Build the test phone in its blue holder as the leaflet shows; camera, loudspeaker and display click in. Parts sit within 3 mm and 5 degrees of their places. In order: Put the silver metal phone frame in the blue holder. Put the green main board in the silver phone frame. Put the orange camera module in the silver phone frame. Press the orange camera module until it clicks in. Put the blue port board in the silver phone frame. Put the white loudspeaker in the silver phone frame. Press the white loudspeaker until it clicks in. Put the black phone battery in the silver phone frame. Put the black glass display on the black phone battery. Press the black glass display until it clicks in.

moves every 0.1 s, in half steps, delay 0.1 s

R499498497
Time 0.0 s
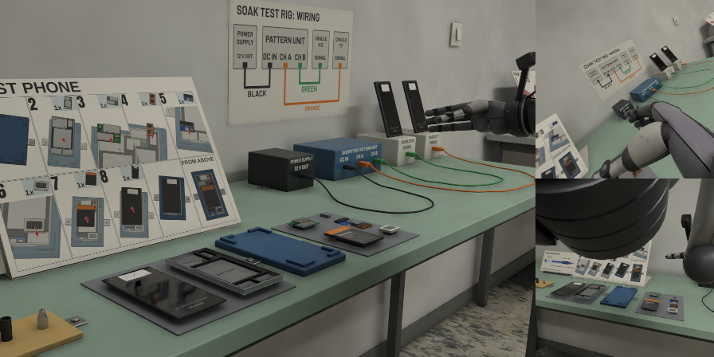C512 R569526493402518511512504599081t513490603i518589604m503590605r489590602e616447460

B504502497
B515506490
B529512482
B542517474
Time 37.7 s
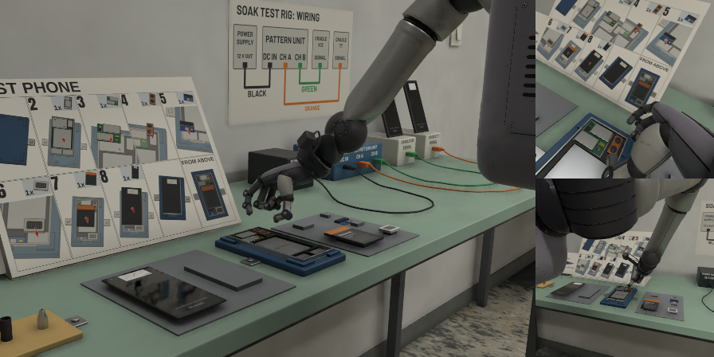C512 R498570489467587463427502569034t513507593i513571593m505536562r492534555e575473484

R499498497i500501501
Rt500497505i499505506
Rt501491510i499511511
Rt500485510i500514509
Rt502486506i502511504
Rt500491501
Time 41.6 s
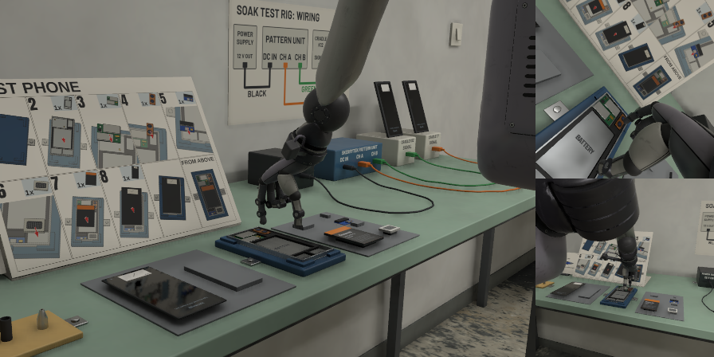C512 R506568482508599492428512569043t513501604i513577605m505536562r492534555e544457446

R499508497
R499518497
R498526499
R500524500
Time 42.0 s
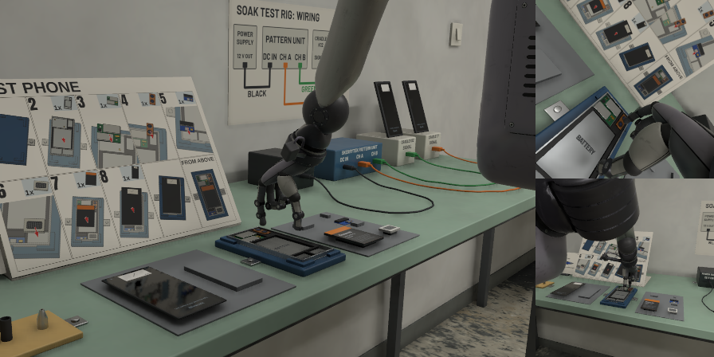C512 R505570482509599492428512569043t513501604i513577605m505536562r492534555e544458446

R500522500
R503524499
R503528499i500501500
R503532499
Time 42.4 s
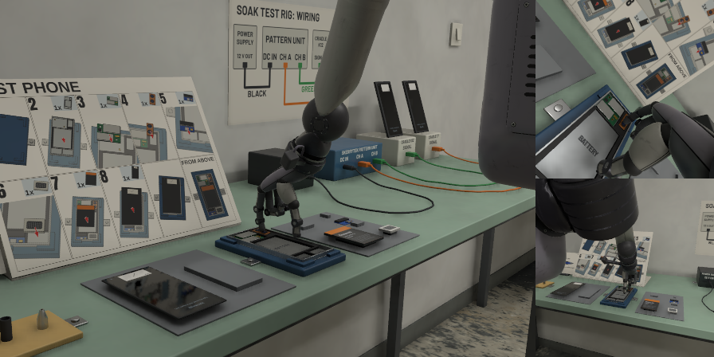C512 R505572482507599493428510569043t513501604i513576605m505536562r492534555e542460446

R503532497i500503501
R503530497
R503516497i500504501
R503500499i500505500
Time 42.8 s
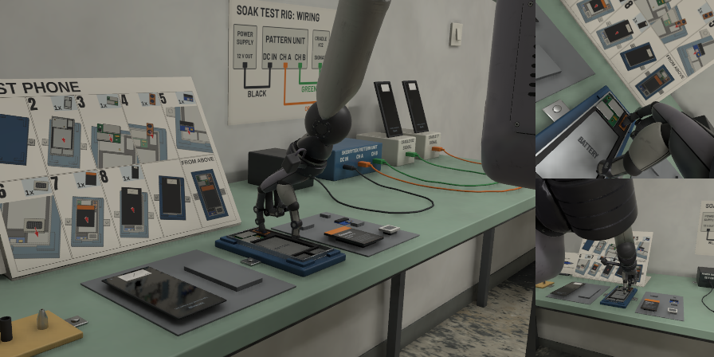C512 R505572482505600495428507569042t513501604i512575605m505536562r492534555e542461445

R503484499
R503474499i501504499
R503474499i500504499
Ri500499500
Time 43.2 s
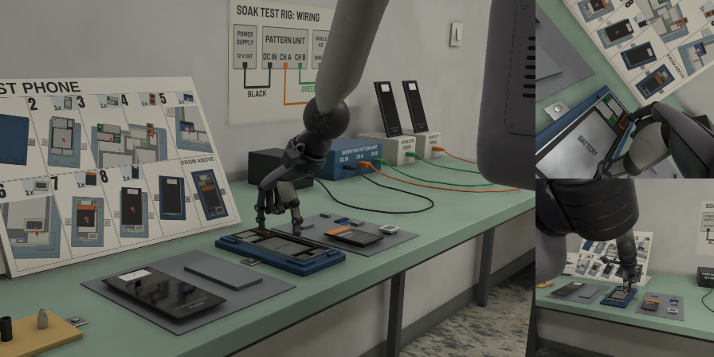C512 R505571482507599493428510569044t512501604i512578606m505536562r492534555e543458445

R501490498i500498500
hold
hold
hold
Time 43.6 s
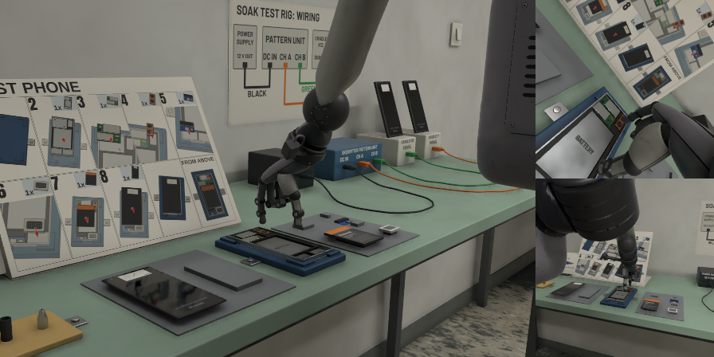C512 R505568482508599492428512569043t513501604i513578605m505536562r492534555e545457446

Rt504502501i500503500m500500501
Rt523515500i502512497m500499512r500499506
Rt543536491i505529488m498524538r499506528
Rt545556475i507535480m498568538r496541545
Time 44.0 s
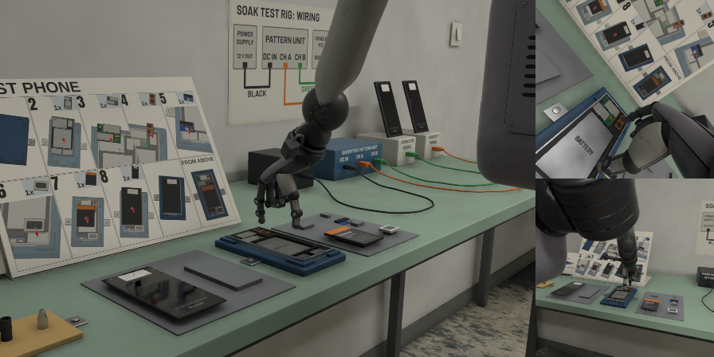C512 R505568482508599492428512569042t519504605i513581605m505536565r492534556e545457446

Rt522566462i508528482m499586514r494579528
Rt494556464i505514489m501568490r495582499
Rt484535477i503507493m501532484
Rt488515490i500501499m500508494
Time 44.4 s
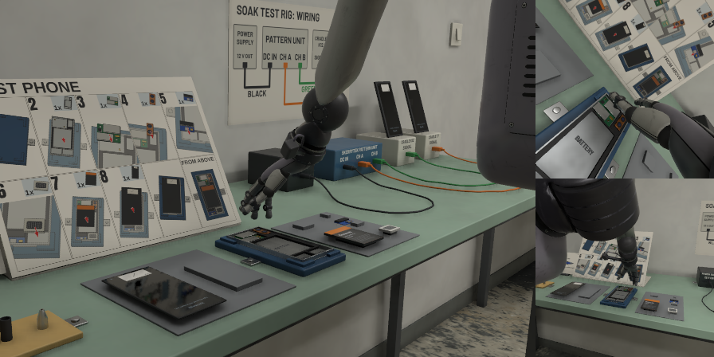C512 R505568482509599492428512569036t564563578i521615587m503606602r487587602e545457446

Rt496498502i495483514m499483510r500498502
Rt494483510i492455524m499442512r502459518
Rt486470511i493431520m501419485r505423502
Rt476462503i498438507m502434463r506423470
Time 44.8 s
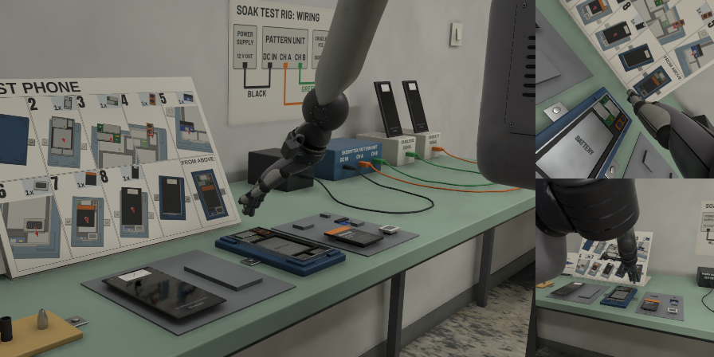C512 R505568482509599492428512569009t548581568i517602597m503603602r486610592e545457446

Rt477467496i500461498m502468461r504453458
Rt483478495i501484497
Rm500499493
Rt497497499m500499497r500499495
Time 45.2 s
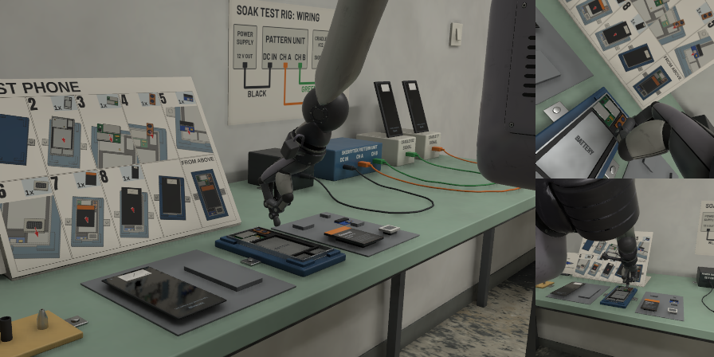C512 R505568482509599492428512569000t523542570i514542605m505537565r492534561e545457446

R498500499501500503500t499498499r500500496
R497500503504500506500t499498499
R493502506508500512500
R493504508511500517500t498499500i500499500e493510502
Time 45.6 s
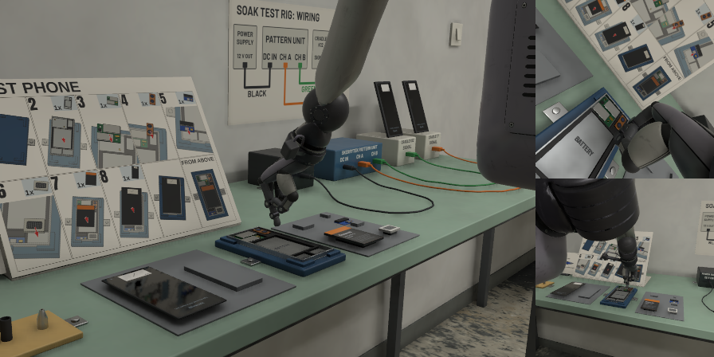C512 R505568482507599492428511569000t520538568i514541605m505536562r492534556e544457446

R490504509512500520500e494512504
R489504511512500520500t499500500e496512509
R489504511512500520500e496514509
R491504512512500520500e496516511
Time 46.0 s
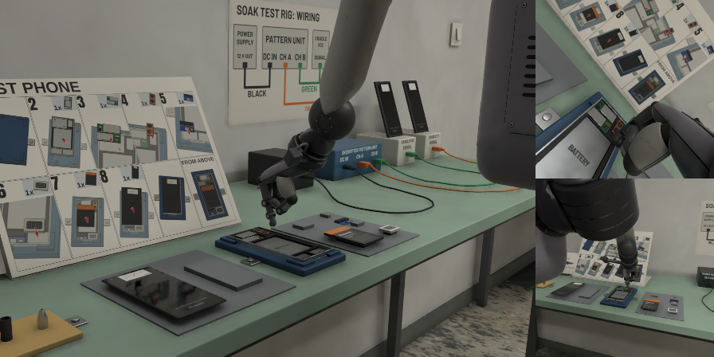C512 R503569484499600497427501569000t518537568i514540605m505536562r492534556e543459446

R489504511514500518500e497516514
R489504511514500518500e497518518
R490504509514500520500e498518521
R490504509512500520500e499520523
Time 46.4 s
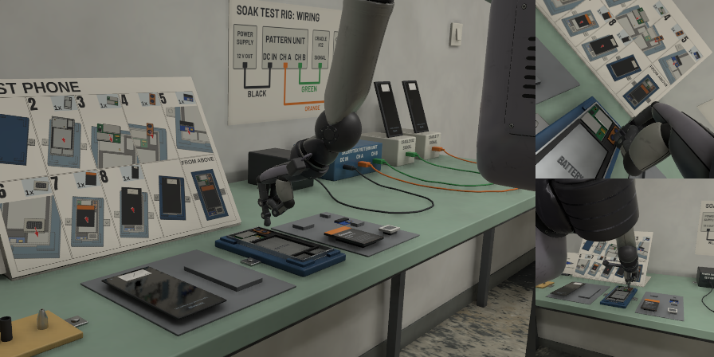C512 R501570486487599505428487568000t518537568i514540605m505536562r492534556e543461448

R492504510512500520500e501520524
R493504508511500515500e503518525
R495502507508500512500
R497500503
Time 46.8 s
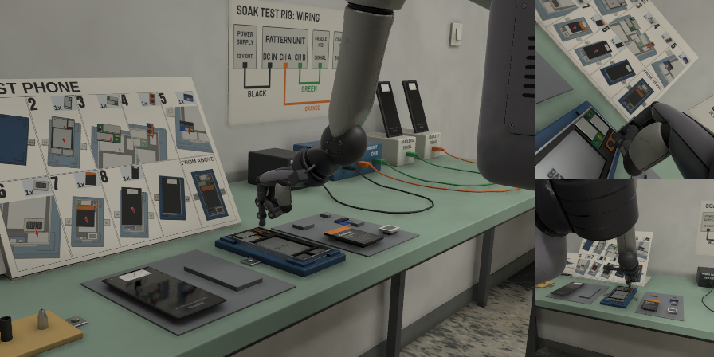C512 R499571488476596512430475567000t518537568i514540605m505536562r492534556e543464452

hold
hold
hold
R501502498
R503506499e504506512
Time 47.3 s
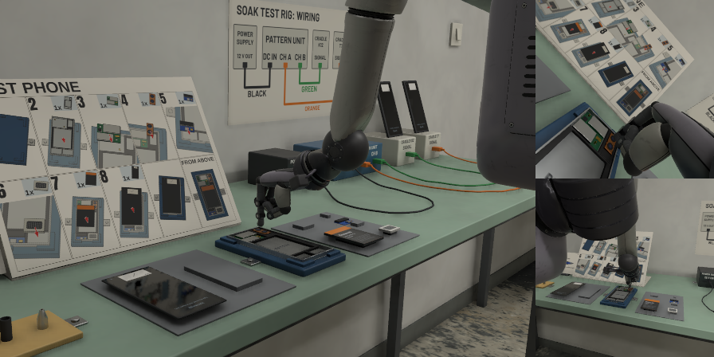C512 R499571489473595514431471566000t518537568i514540605m505536562r492534556e543465454

R503508499e508508518
R503510499e509508521
R501508498e511508521
R501508498e511508521
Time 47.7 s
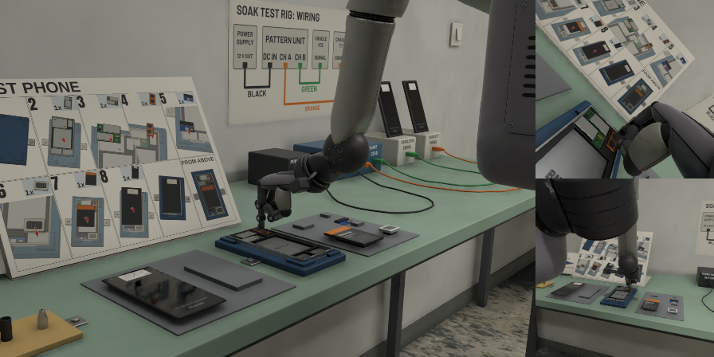C512 R499572489473595514431471566000t518537568i514540605m505536562r492534556e544466456

R501508498e511508521
R501508498e509510521
R501512498e506512517
R501514498e502512511
